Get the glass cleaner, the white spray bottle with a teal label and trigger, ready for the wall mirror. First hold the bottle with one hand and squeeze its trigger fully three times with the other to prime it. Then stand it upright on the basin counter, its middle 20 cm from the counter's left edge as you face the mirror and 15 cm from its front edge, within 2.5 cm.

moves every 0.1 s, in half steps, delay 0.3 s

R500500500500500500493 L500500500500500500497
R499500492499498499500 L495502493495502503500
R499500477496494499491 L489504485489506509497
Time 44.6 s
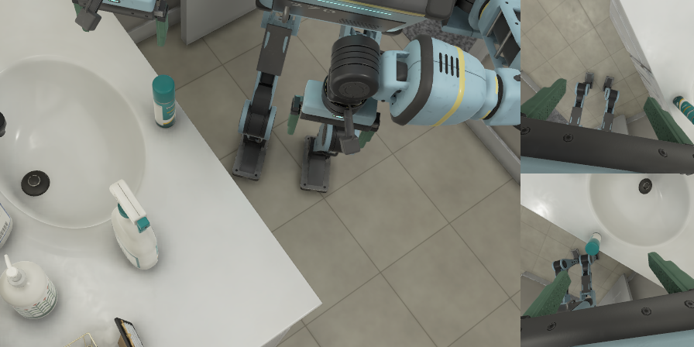C566 R468737408501600500401501516110e439698478 L553758379500600500401500517110e629717378

R498502460490488499500 L481504476480514517500
R499504446486480498493 L474504466466520526496
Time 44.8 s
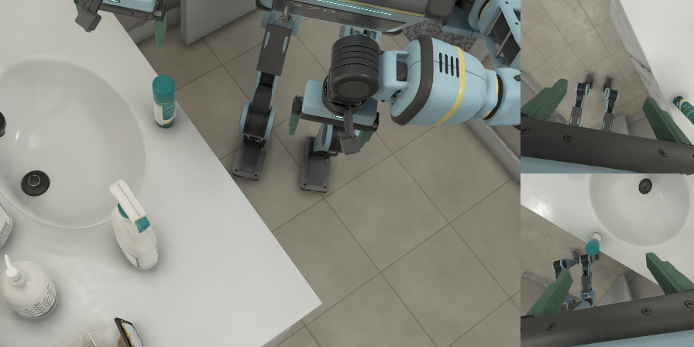C566 R468737408501600500401501516103e439698478 L553758379500600500401500517107e629717378

R499504435481476497500 L466506460459524531500
R498508426480474496493 L462506456457526534497
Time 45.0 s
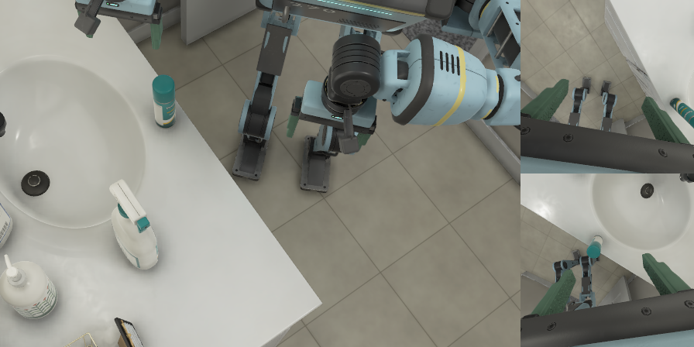C566 R468737406501600499401502514095e439698477 L551759377497600496402498519104e629718378

R498510421480474496500 L459506453457526534500
R498512418480476496492 L459504450457526534497
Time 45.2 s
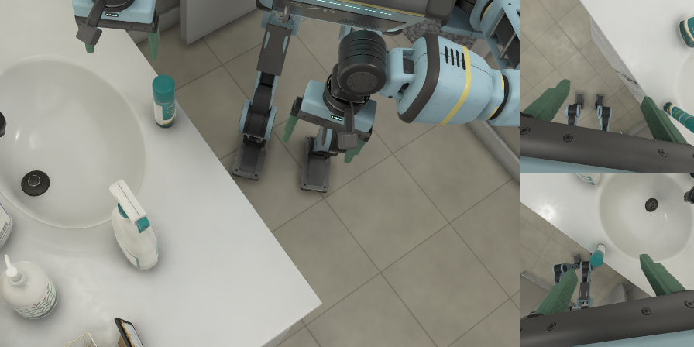C566 R468737400502600494400503507088e439698475 L549759374487598485404491527100e632719378

R498514418481476497500 L459502453455526535500
R499514419481474497493 L460502457455526535497
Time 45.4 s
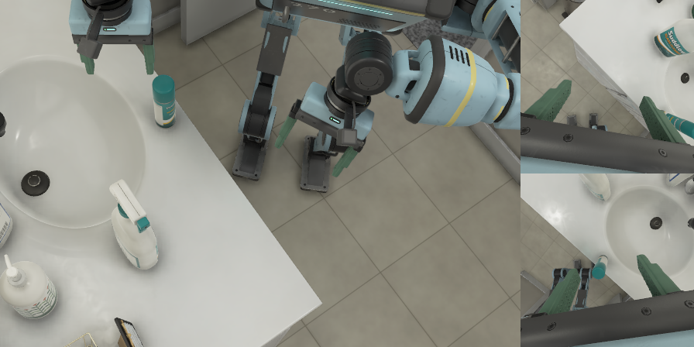C566 R467739390506599485400505494081e439698471 L543760367469589468410483541097e636721377

R500514425480474496500 L463502460455526533500
R499514432480476496500 L466498462455526533500
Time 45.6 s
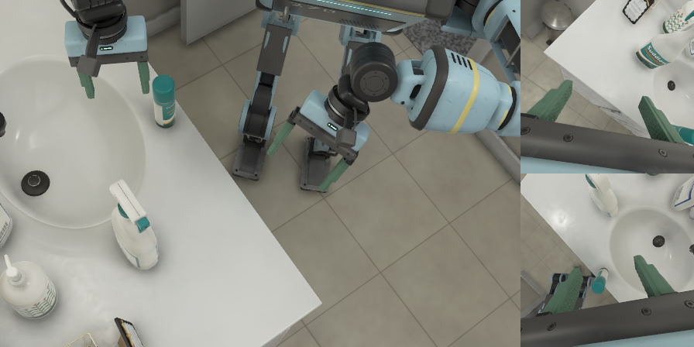C566 R467740381509597478401506485073e439699467 L539760362454578458417480553094e639725376

R498512439480476496500 L470496471457526534500
R501510445480474496500 L473496476455526535500
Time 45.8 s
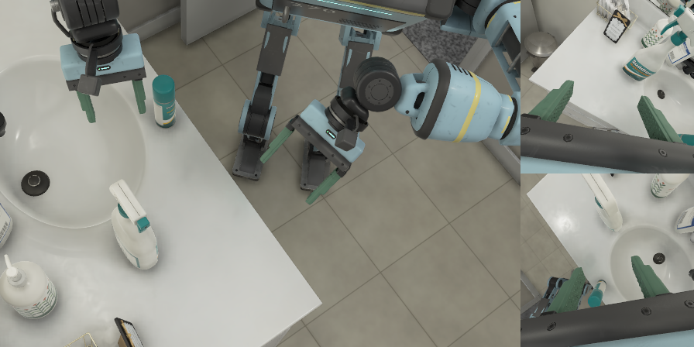C566 R467742372513595473404506474066e439700462 L534760357440563451426480564091e643730375

R500510457483478495500 L479496481461524532500
R500506470486484498497 L484496488470518525500
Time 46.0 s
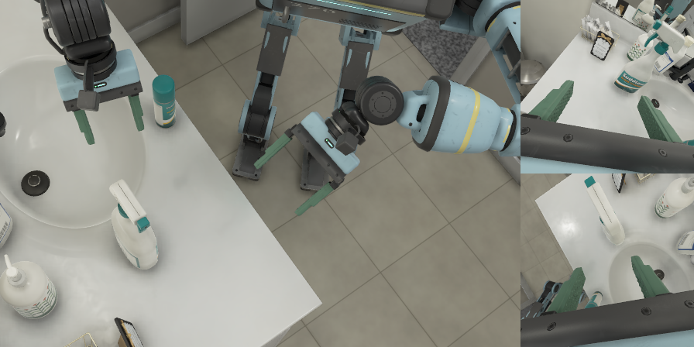C566 R467743365517593467406505465066e439702458 L531760354428547448435482574091e646737375

R500502479489486498500 L487496494474514520500e505590510
R502502480489488498500 L490496494476514519500e497620519
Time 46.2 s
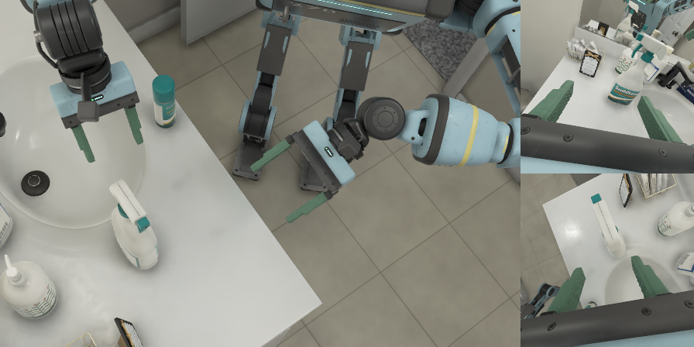C566 R467744359522590463410504456066e438704455 L528760351418529450445487583091e649746375

R502506480491488498500 L491498489480512517500e490614523
R500506482493490499500 L491500489484508512500e487582521
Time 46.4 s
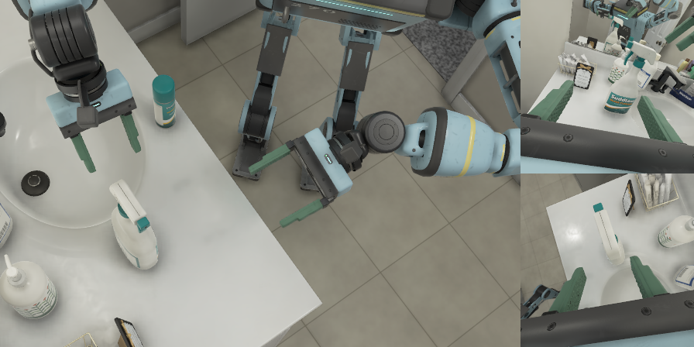C566 R467745357524588460412502452063e437706454 L527759350414519452450491586091e651754375

R499502489496496499500 L494500495491504508500e491544513
Le498516506
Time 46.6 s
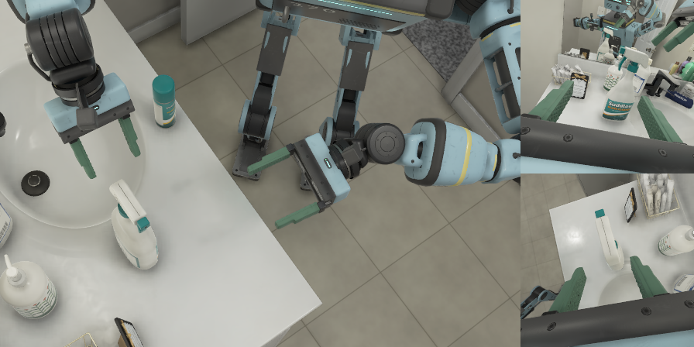C566 R467745354528586457416501446063e437707453 L525759349410507457456497590091e651766377

hold
hold
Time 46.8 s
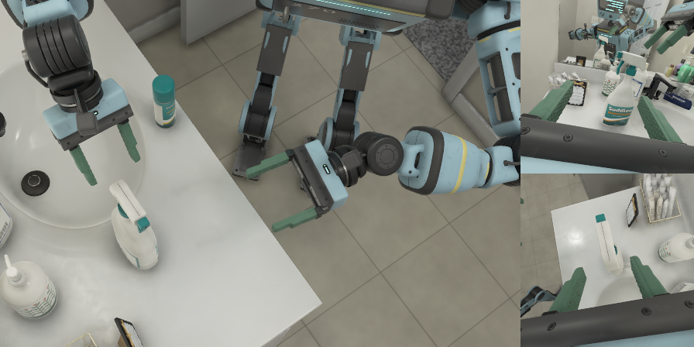C566 R467746352529585457417500444063e436708452 L524759348409501459459500591091e649775379

R508520488 L500500500
R514538475500498500495
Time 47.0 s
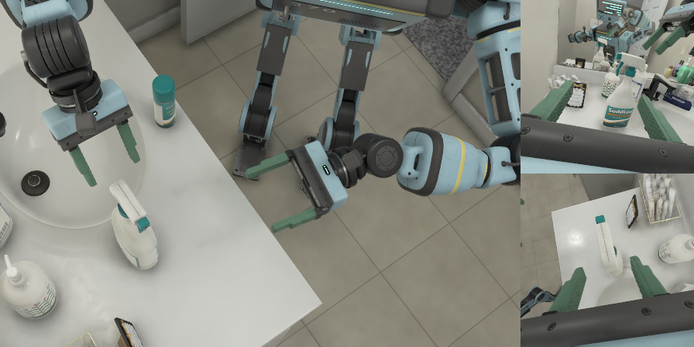C566 R467746352530585456417500444063e436708451 L524758348409500459459500591091e649777380

R518548471
R519546469500500500485
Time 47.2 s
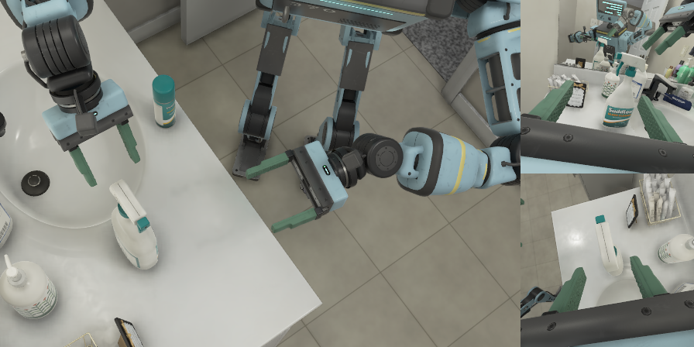C566 R467746352530585456417500444063e436708451 L524758348409500459459500591091e649777380

R517540475
R513530482
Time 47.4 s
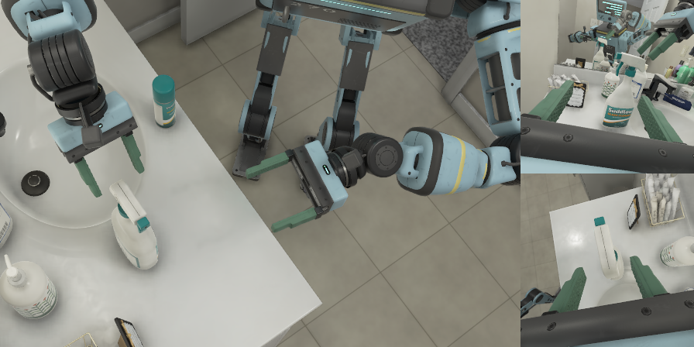C566 R469750350530585456418500443063e437709449 L524758348409500459459500591091e649777380

R506516490
hold
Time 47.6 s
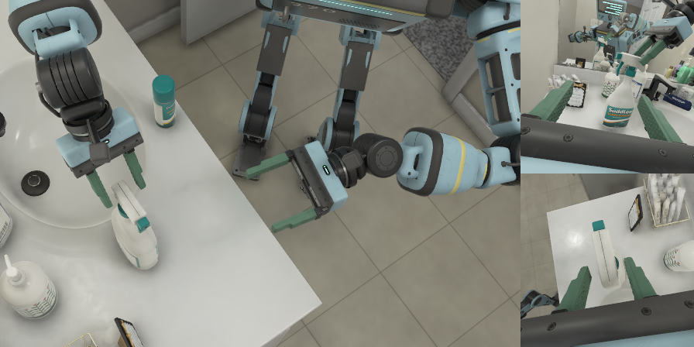C566 R471756346530585457418500443048e438710446 L524758348409500459459500591091e649777380

hold
R500498503500500500460
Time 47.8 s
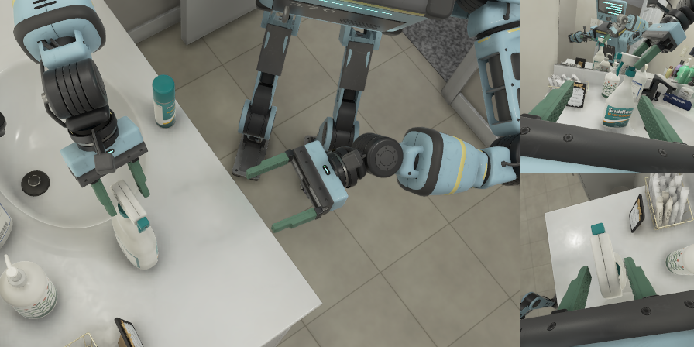C566 R472759344530585457418500443048e439710443 L524758348409500459459500591091e649777380

R500500500500500500460
R500500500500500500460
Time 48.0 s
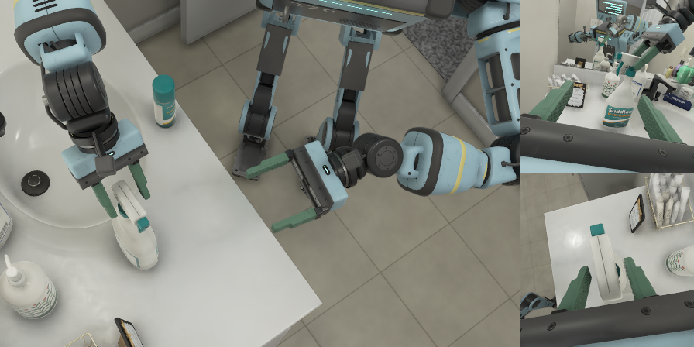C566 R472759344530585456418500443048e439711443 L524758348409500459459500591091e649777380

R500500500500500500468
hold
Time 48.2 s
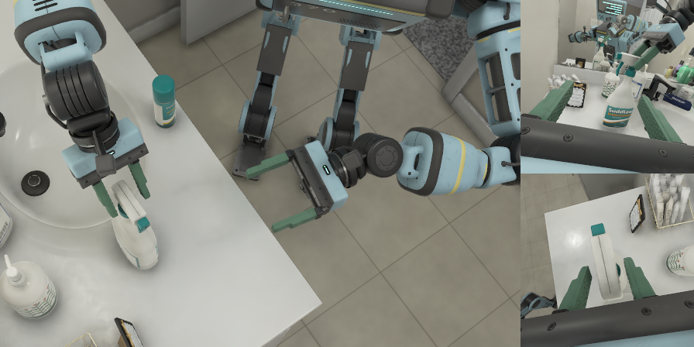C566 R473759344530585456418500443040e439711443 L524758348409500459459500591091e649777380

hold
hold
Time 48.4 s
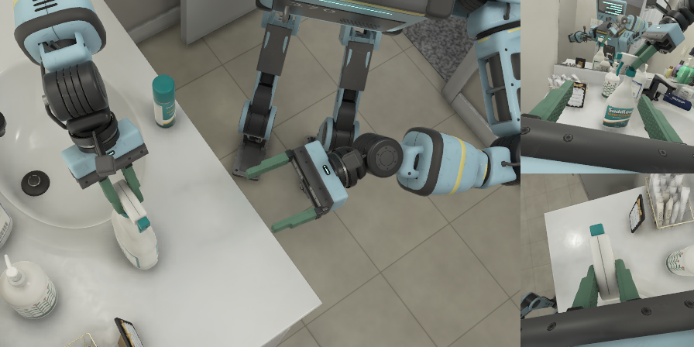C566 R472759344530585457418500443024e439711443 L524758348409500459459500591091e649777380

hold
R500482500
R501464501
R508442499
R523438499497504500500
